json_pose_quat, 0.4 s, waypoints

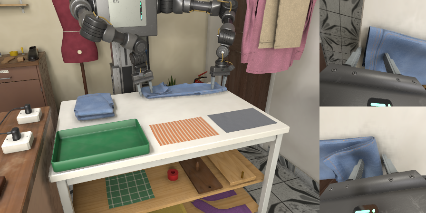R 359 26 838, 0 16 -99, -1 -99 -16, 53. L 412 459 835, 0 -7 -100, -1 -100 7, 64. Base. Camera 1595 -286 1313, -87 28 -41, 31 95 -2
{"right": {"position": [0.359, 0.026, 0.838], "rotation": [0.080, -0.997, 0.005, -0.001], "gripper": 0.053}, "left": {"position": [0.412, 0.459, 0.835], "rotation": [0.035, 0.999, -0.007, 0.002], "gripper": 0.064}, "base": [0.000, 0.000, 0.000]}

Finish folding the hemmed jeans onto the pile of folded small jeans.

{"right": {"position": [0.358, 0.030, 0.836], "rotation": [0.094, -0.996, 0.005, 0.000], "gripper": 0.041}, "left": {"position": [0.411, 0.454, 0.834], "rotation": [0.042, 0.999, -0.007, 0.000], "gripper": 0.050}}
